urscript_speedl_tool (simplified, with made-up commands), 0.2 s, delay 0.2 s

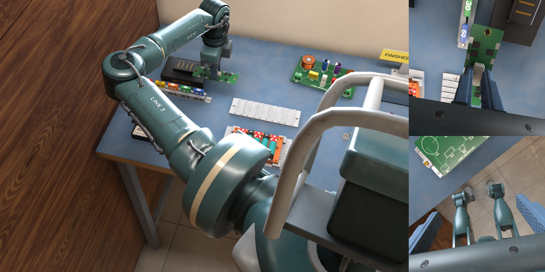R 405 747 410, 0 100 0, 76 0 -65, 110. L -1 880 834, 0 100 1, 30 -1 96, 13. Base. Camera 1827, -3 82 57, 100 4 0

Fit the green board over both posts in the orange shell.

right: speedl(in_tool([0.000, 0.000, 0.000, 0.00, 0.00, 0.00]), a=5)
right: rq_move(0)
left: speedl(in_tool([-0.166, -0.162, 0.007, 0.00, 0.00, -0.02]), a=5)
left: rq_move(238)
set_base([0.000, 0.000, 0.00])
